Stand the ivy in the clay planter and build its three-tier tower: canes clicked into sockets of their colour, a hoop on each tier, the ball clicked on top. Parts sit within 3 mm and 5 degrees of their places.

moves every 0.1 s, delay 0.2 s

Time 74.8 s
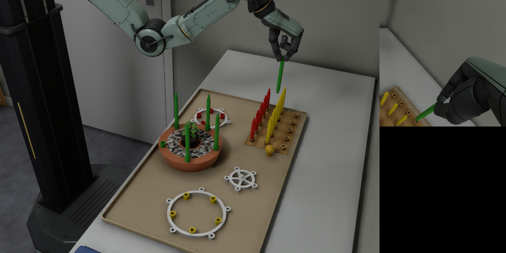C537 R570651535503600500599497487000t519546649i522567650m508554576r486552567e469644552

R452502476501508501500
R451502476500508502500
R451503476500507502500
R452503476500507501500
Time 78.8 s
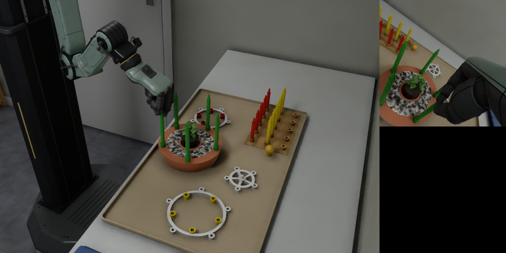C537 R477680503505600498588495453000t520547648i523567650m508554576r486551567e401674567

R500509501t500505499i500493498m500500503r500500502
R500504500m500499504r500499504
R500500500t501506498m500499505r500499504
R500497500
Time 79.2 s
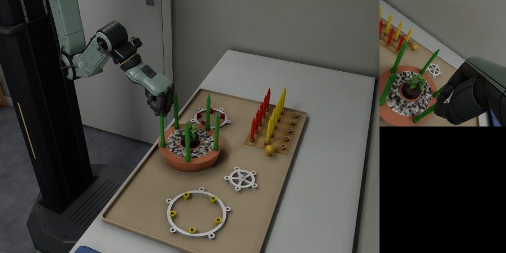C537 R477680503504600499588495453000t519546649i522567650m508553578r486551569e401674567

R500496500t501508497i501492497r500499502
Ri502491497
Rt502510497i502489496m500500499r500500499
Rt502511497i502488496
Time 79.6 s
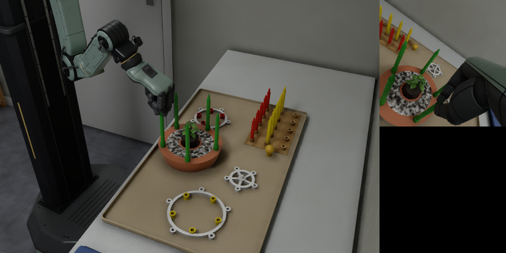C537 R477679503503600499588497453000t519546648i522567650m508553581r487550572e402674566

R500498500t501509497i501491497
R500499500t500503499i500497499r500500501
R500500500t500499500i500501500m500500501
hold
Rt500499500i500501500
Ri500501500
Rt500497500i500503500
R499499500t500494500i499507500m500500502r500499502
R499498500t501494500m500500503r500499505
R500494500m499501504r500499505
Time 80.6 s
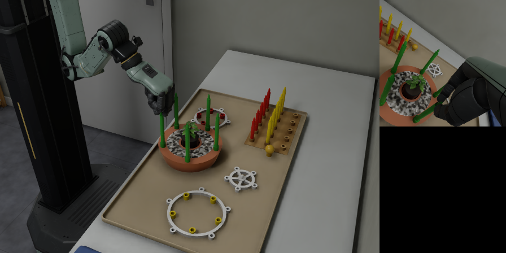C537 R478679503504600499588497453000t519543649i522569650m509553582r486550573e402674566

R500489501m499500503r500499504
R500489501t500499500m500500503
R500491500
R500494500m500500502r500500501
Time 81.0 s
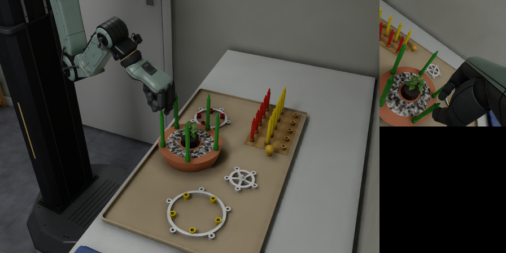C537 R477676503504600499588496453008t519537649i521576651m508553586r487548578e403674564

R500498500m500500502
hold
hold
Rt500498500i500503500
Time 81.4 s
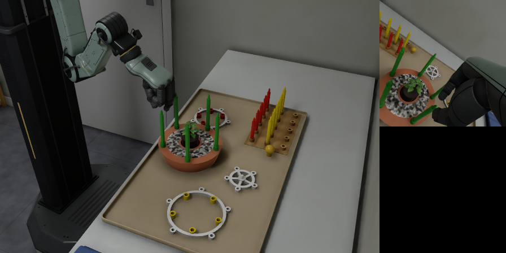C537 R477674503504600499588496453008t519537649i521576651m508553589r487548580e404674563

Rt500488502i499515502
Rt500471503i498532502
Rt500459500i499540498
Rt500464496i500531495
hold
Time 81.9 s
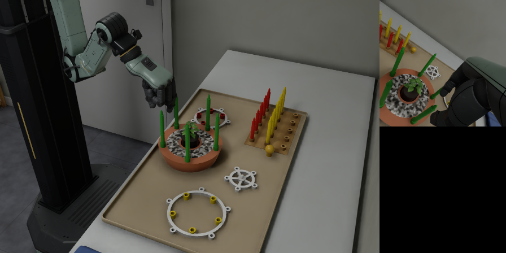C537 R477674503503600499588497453031t519523651i520594653m508553589r487548580e405674563

hold
Ri500502500
hold
hold
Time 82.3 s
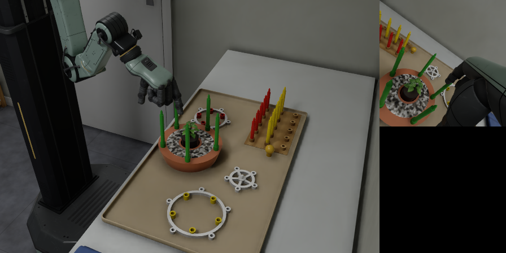C537 R477674503503600499588497453081t519488647i520624648m508553589r487548580e405674563

hold
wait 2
R499500498500499500500t500502501i500496501
R493500489500496500500t500509502i500492502
R485502478500492500500t500512501i500489501
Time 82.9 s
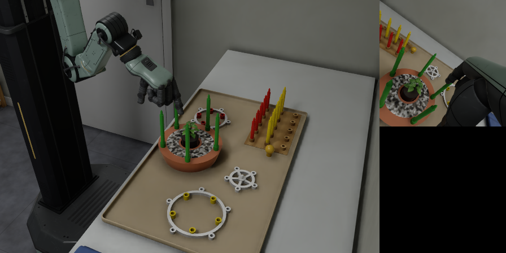C537 R477674503503600499588497453083t519487647i519625648m508553589r487548580e405674563

R481512467500490499500t500513500i500489500
R481522460500489500500t500510500i500490500
R489528458499489500500t500509500i500491500
R500530457499489500500t501509499i500490496
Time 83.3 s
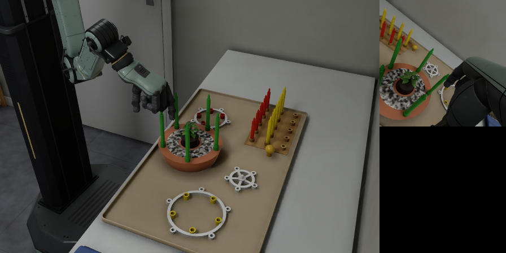C537 R472676494504600500593496463064t519500649i520612650m508553589r487548580e405673558

R508532458499490500500t500510493i500489490
R513531459499490500500t501511485i501490485
R516530461499490500500t502509483i502492485
R517528463499491499500t502506487i502492491
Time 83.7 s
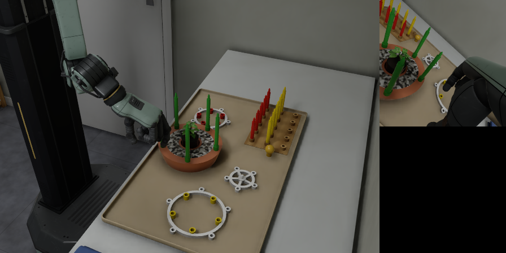C537 R471689475504600500598496480043t520513647i520597645m508553589r487548580e408671547

R517526466499492499500t501506494i501497496
R516525468499492500500t500505498i500497499
R516523471498492500500i500496500
R514521475498493499500
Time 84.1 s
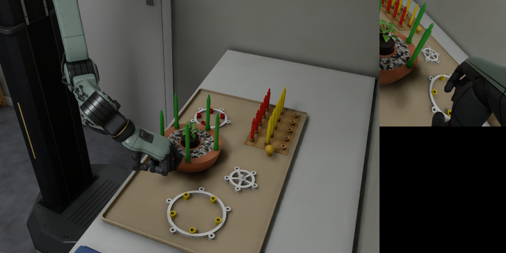C537 R478702458505600501600495494027t522523629i522587630m508553589r487548580e414666532

R512519478499494499500t500502500i500498500
R512519478499494500500t500501500
R511519481499494500500t501503499i501497499m500500499r500501499
R508519485499495500500t500501500i500499500m500500501r500501500
